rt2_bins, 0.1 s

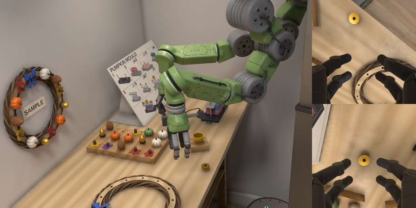R 453 191 70, 0 0 -100, -79 -61 0, 45, tips 18 -30 146, 18 31 146, -18 31 146, -18 -30 147. L 189 469 121, 1 0 -100, -77 64 0, 46, tips 18 31 147, 18 -31 147, -18 -31 146, -18 30 146. Base. Camera -492 1274 818, 62 -65 -44, -75 -65 -9

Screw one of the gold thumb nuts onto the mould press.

0 128 128 128 128 128 128 163 128 128 128 128 128 128 128 128 128 128 128 128 122 112 120 128 128 128 163 128 128 128 128 128 128 128 128 128 128 128 128 128 128 128
